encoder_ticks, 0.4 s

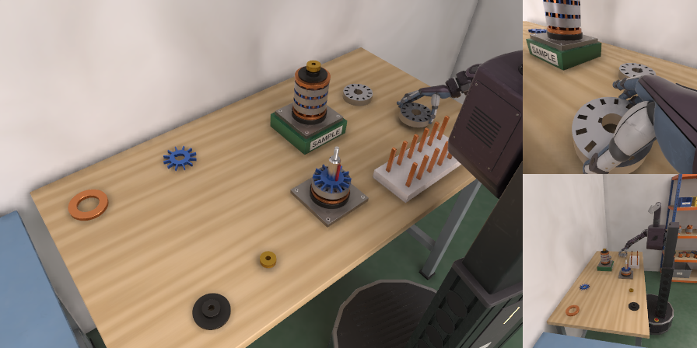R joints 49 61 -82 88 140 -30 -43, 455 -178 39, -21 56 -80, 86 50 13, 81, tips 9 -9 103, 24 104 97, 3 96 102, -11 94 101, -24 89 85. Torso joints 713. Base. Camera -363 691 891, 64 -26 -72, -38 -92 0
2611,2747,1115,3046,3642,1702,1560,81,9,-9,103,24,104,97,3,96,102,-11,94,101,-24,89,85,713,0,0,2048

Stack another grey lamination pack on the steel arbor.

2633,2764,1106,3077,3625,1708,1591,80,10,24,104,25,106,95,4,77,104,-8,80,103,-24,89,85,713,0,0,2048
